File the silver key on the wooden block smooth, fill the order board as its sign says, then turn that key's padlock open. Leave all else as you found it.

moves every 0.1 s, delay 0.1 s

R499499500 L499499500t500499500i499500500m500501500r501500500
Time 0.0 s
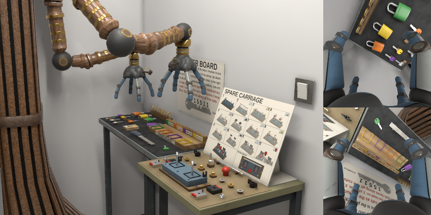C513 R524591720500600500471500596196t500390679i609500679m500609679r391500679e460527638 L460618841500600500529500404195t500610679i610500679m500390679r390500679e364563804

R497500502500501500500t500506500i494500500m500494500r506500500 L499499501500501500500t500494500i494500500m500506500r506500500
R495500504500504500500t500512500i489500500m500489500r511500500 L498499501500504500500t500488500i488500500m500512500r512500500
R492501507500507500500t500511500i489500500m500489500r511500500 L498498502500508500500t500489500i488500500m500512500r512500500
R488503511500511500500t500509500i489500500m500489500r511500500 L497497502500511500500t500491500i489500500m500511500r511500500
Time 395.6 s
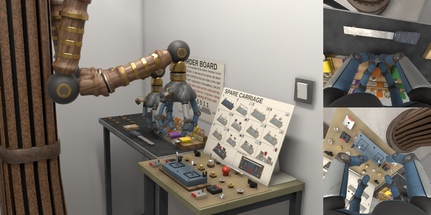C513 R515603609500600500462500592078t500451679i549500679m500548679r452500679e418560582 L494636729500600500402500517019t500520679i520500679m500481678r480500679e395563698

L497493498501501498500
L491496495502504495500
L485503491504506493500t500497500i498500500m500504500r502500500
L481508489505507492500t500495500i496500500m500507499r505500500
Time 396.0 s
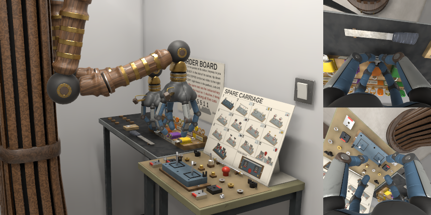C513 R515603609500600500462500592078t500451679i549500679m500548679r452500679e418560582 L492635727506600503403505522020t500519679i520500679m500479680r481500679e387563695

L482510490506507491500t500495500i496500500
L490511494504505494500i495500500r504500500
L498511499502503497500t500497498i496500498m500505497r504500498
L505506503t500499500i498500500m500501500r501500500
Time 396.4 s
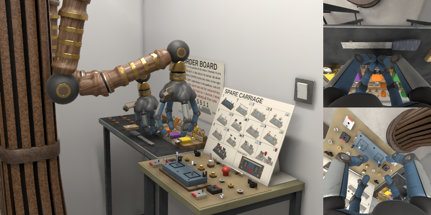C513 R514603609500600500462500592078t500451679i549500679m500548679r452500679e418560582 L488640725515599508406512531008t500514679i515500679m500486679r486500679e377563692

L507502504
L507499503i500500501
L504499502
L501499501r500499500
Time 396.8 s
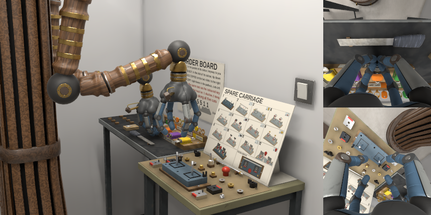C513 R515603609500600500462500592078t500451679i549500679m500548679r452500679e418560582 L491640726515599508406512531007t500514679i514500679m501487679r487502678e380563693

hold
Lm499499500
Lm498499500r500498501
Lr499497501
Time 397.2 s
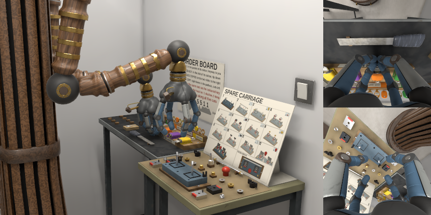C513 R514603609500600500462500592078t500451679i549500679m500548679r452500679e418560582 L491640726515598508406512531007t500514679i514500679m501487679r487501678e380563693

L499498499
L496495498m498499501
L493490500m498499501
L489485503m500500501
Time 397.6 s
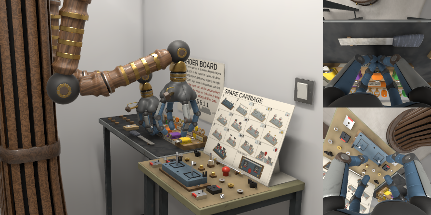C513 R515603609500600500462500592078t500451679i549500679m500548679r452500679e418560582 L489638726515598508406512531009t500514679i514500679m499485679r486499679e378563692

L484483511499502501500m501501500r500501500
L479484520499503503500t500502500i502500500m501498500r498501500
L475488529498503504500t500508500i508500500m500493499r492501500
L472493535498504504500t500513500i513500500m500487500r487501500
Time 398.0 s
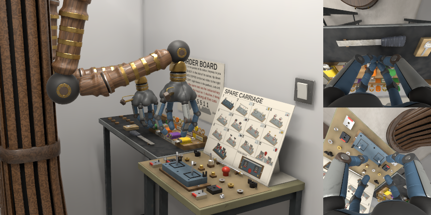C513 R515603609500600500462500592078t500451679i549500679m500548679r452500679e418560582 L481632734512599506406510534012t500516679i516500679m500484679r484500679e375563692

L471495539498505504500t500513500i513500500m500487500r487500500
L470495539498504504500t500508500r491500500
L471495539498504504500
L471496538498504504500
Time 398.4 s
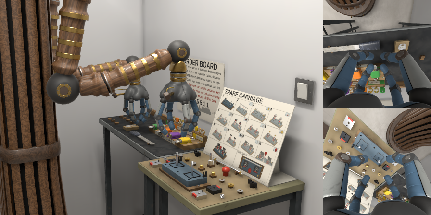C513 R515603609500600500462500592078t500451679i549500679m500548679r452500679e418560582 L468630751508600502409506540037t500529679i528500679m500472679r472500679e376563693

L473496534499504504500
L477496529499503504500
L484497521499502503500
L490498513500502502500
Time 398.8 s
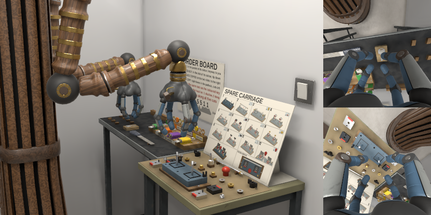C513 R515603609500600500462500592078t500451679i549500679m500548679r452500679e418560582 L458629764503600499410503544037t500529679i529500679m500471679r471500679e379563695

L495498505
L498499500
L499499499
L499499499500500500500
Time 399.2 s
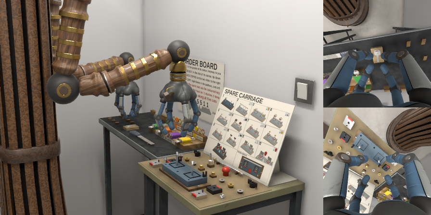C513 R515603609500600500462500592078t500451679i549500679m500548679r452500679e418560582 L457628766502600499411502545038t500529679i529500679m500471679r471500679e379563695

hold
hold
L499503500500497500500t500497500i498500500m500503500r503500500
L499508499500495500500t500495500i495500500m500505500r505500500
L498515498500494500500t500495500m500505500r505500500
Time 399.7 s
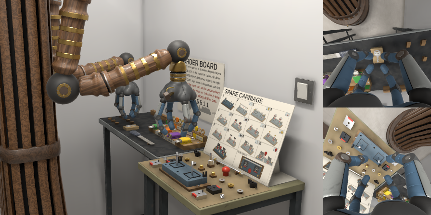C513 R515603609500600500462500592078t500451679i549500679m500548679r452500679e418560582 L457630766502600499409502542033t500526679i527500679m500473679r473500679e380563695

L498521498500494500500t500498499i498500499m500503499r502500499
L498521499t500495498i494500497m500507497r507500497
L499518500t500499500i499500500m500501500r501500500
L500512500
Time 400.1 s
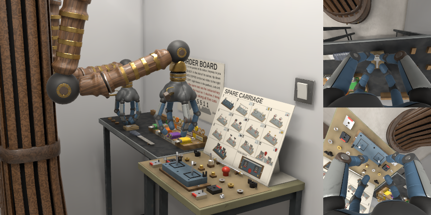C513 R515603609500600500462500592078t500451679i549500679m500548679r452500679e418560582 L456639765502600499407502537023t500521678i522500677m500479678r479500677e379563695

L500506499t500502501
hold
L499500499
Lt500498500i498500500m500503500r502500500
Lt500496500i496500500m500505500r505500500
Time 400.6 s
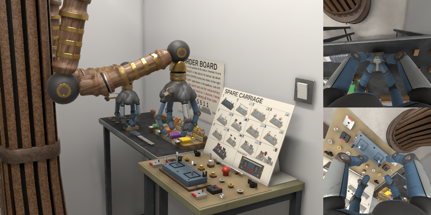C513 R515603609500600500462500592078t500451679i549500679m500548679r452500679e418560582 L456641765502600499407502537025t500523678i524500679m500477679r477500679e379563695

Li495500500
Lt500496500i495500500m500505500r505500500
Lt500496500i495500500m500505500r505500500
Lt500496500i495500500m500505500r505500500
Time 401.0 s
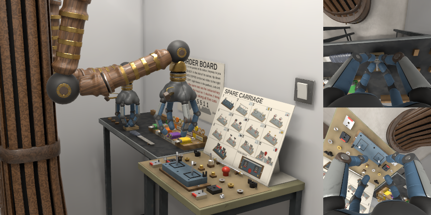C513 R515603609500600500462500592078t500451679i549500679m500548679r452500679e418560582 L456641765502600499407502537016t500518679i519500679m500482679r482500679e379563695

Lt500496500i495500500m500506500r505500500
Lt500496501i499500500m500504500r501500500
Lt500496500m500501499
Lt500498498i494500497m500506496r506500497
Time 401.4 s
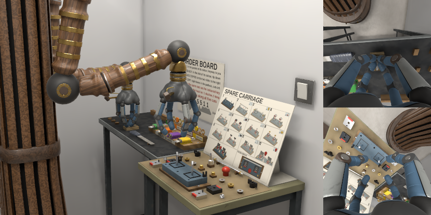C513 R515603609500600500462500592078t500451679i549500679m500548679r452500679e418560582 L457640765502600499407502537009t500515680i516500680m500485681r484500680e379563695

Lt500497497i492500496m500509495r509500496
L499502499t500497497
L499503499
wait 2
L498500499
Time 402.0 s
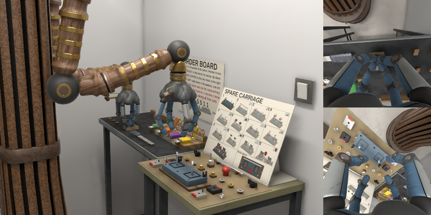C513 R514603609500600500462500592078t500451679i549500679m500548679r452500679e418560582 L457640765502600499407502537010t500515679i517501680m500485680r484501680e379563695

L498498499
L499496500
L499494500
hold
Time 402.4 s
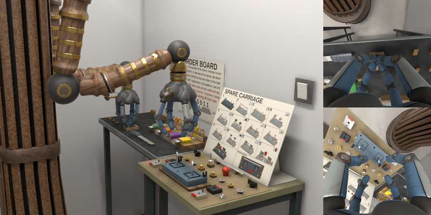C513 R515603609500600500462500592078t500451679i549500679m500548679r452500679e418560582 L456639765502600499407502537010t500515679i517501680m500485680r484501680e379563695

L499498499
hold
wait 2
L500497498
L501494495
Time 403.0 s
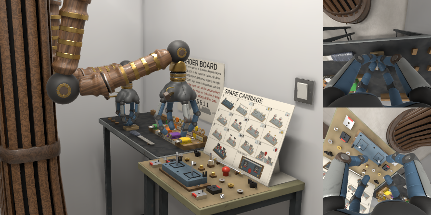C513 R515603609500600500462500592078t500451679i549500679m500548679r452500679e418560582 L456639765502600499407502537010t500515679i517501680m500485680r484501680e379563695

L505492488
L510493480500499500500
L515495470
L520497461500499500500
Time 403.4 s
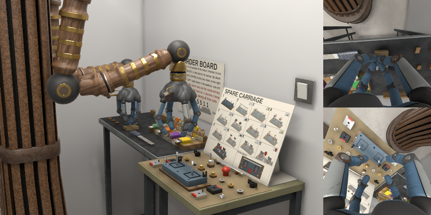C513 R514603609500600500462500592078t500451679i549500679m500548679r452500679e418560582 L459636761502600499407502536010t500515679i517501680m500485680r484501680e378563694

L522499457
L523500455500499500500
L523500455500498499500
L523500455
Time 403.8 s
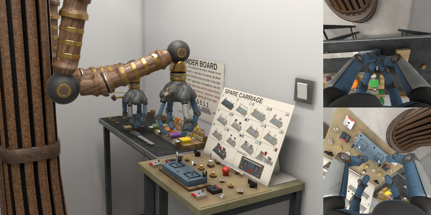C513 R515603609500600500462500592078t500451679i549500679m500548679r452500679e418560582 L469636743501600500406501535010t500515679i517501680m500485680r484501680e376563692

L523500455499499500500
L523500455499499500500
L523500455499499499500
L522500456499498499500
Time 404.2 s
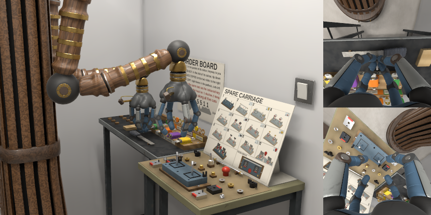C513 R515603609500600500462500592078t500451679i549500679m500548679r452500679e418560582 L480636720502600500405501533010t500515679i517501680m500485680r484501680e380563692

L520500459
L518500465
L513500475
L507499484499499500500
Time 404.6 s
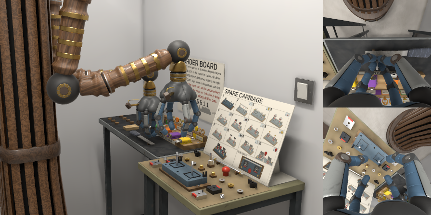C513 R515603609500600500462500592078t500451679i549500679m500548679r452500679e418560582 L489636705502600500405502531010t500515679i517501680m500485680r484501680e384563693

L503499493
hold
hold
hold
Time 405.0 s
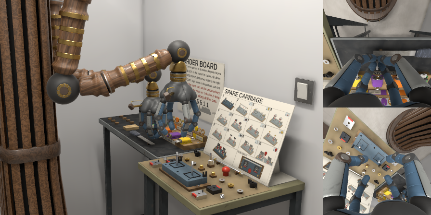C513 R515603609500600500462500592078t500451679i549500679m500548679r452500679e418560582 L491636701502600499405502530010t500515679i517501680m500485680r484501680e386563693

hold
L504500503
L510500506
L515500509
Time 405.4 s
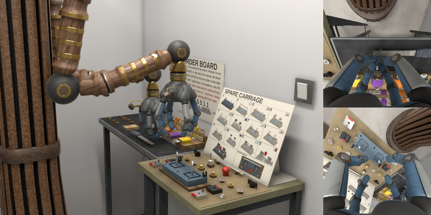C513 R515603609500600500462500592078t500451679i549500679m500548679r452500679e418560582 L492636701502600499405502530010t500515679i517501680m500485680r484501680e387563693

L517500510500499500500
L513499507
L507499504
L502499502
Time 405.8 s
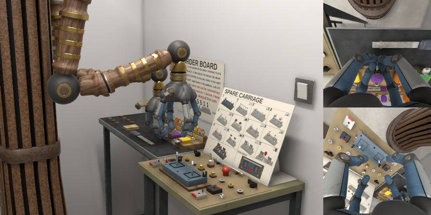C513 R515603609500600500462500592078t500451679i549500679m500548679r452500679e418560582 L499637705501600499404502529010t500515679i517501680m500485680r484501680e394563696

hold
L499499500501500499500
hold
hold
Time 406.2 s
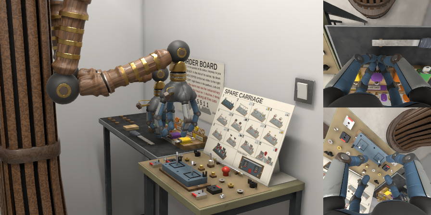C513 R515603609500600500462500592078t500451679i549500679m500548679r452500679e418560582 L499636706502600500404502529010t500515679i517501680m500485680r484501680e394563695

L501499501
L502499502
L502500502
L502500501
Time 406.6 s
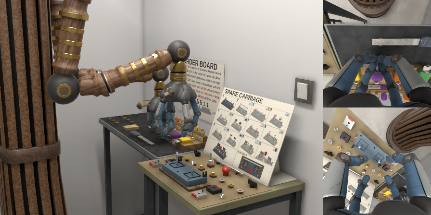C513 R515603609500600500462500592078t500451679i549500679m500548679r452500679e418560582 L500636706502600500404502529010t500515679i517501680m500485680r484501680e395563696

hold
hold
hold
L500499501
L501499502
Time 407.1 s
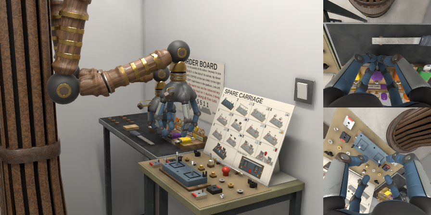C513 R515603609500600500462500592078t500451679i549500679m500548679r452500679e418560582 L501637706502600500404502529010t500515679i517501680m500485680r484501680e396563696

L501499501
hold
hold
hold
L502499502
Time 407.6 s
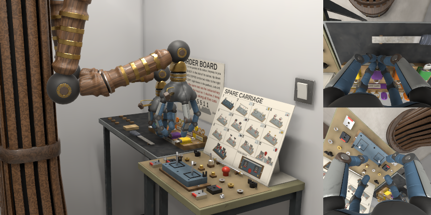C513 R515603609500600500462500592078t500451679i549500679m500548679r452500679e418560582 L502636707502600500404502529010t500515679i517501680m500485680r484501680e396563696

L506499504
L508499505
L507499504
L504499502
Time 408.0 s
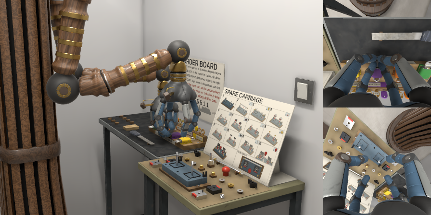C513 R515603609500600500462500592078t500451679i549500679m500548679r452500679e418560582 L504636708502600500404502529010t500515679i517501680m500485680r484501680e399562697

hold
hold
hold
hold
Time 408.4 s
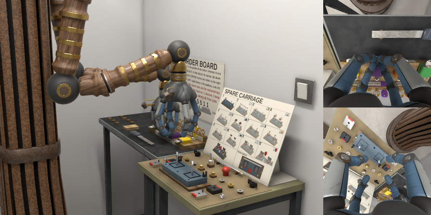C513 R515603609500600500462500592078t500451679i549500679m500548679r452500679e418560582 L505636709502600500404502529010t500515679i516501680m500485680r484501680e400562697

Lt500497498i493499496m500507496r507499496
Lt500500499i497499497m500502497r503499497
Lt500504500i502499499m500497498r498499498
Lt500505500i503500499m500495499r496499499
Li503500500m500495500
